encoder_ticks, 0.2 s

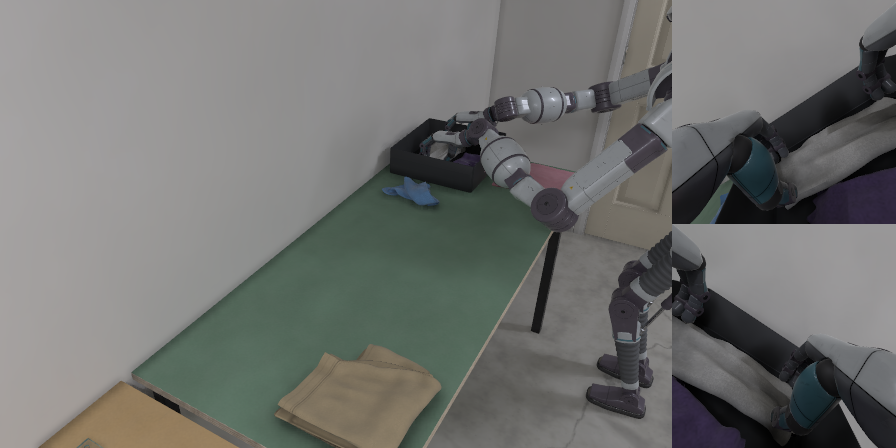R joints 69 35 -63 94 7 -59 65, 865 -114 892, 38 0 -93, 93 0 38, 45, tips 21 25 153, 30 91 154, 6 91 155. L joints 55 25 -41 95 1 -61 48, 861 107 893, 38 0 -92, -92 -1 -38, 44, tips 21 -26 153, 30 -90 154, 6 -90 154. Torso joints 501. Base. Camera 24 2096 1905, 47 -71 -52, -84 -54 -2
2837,2445,1326,3122,2125,1379,2784,45,21,25,153,30,91,154,6,91,155,2675,2335,1577,3131,2057,1355,2589,44,21,-26,153,30,-90,154,6,-90,154,501,0,0,2048

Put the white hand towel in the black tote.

2860,2453,1327,3141,2174,1346,2762,44,21,26,153,30,91,154,6,91,155,2692,2338,1583,3150,2094,1310,2569,44,22,-25,153,30,-90,154,6,-91,154,501,0,0,2048
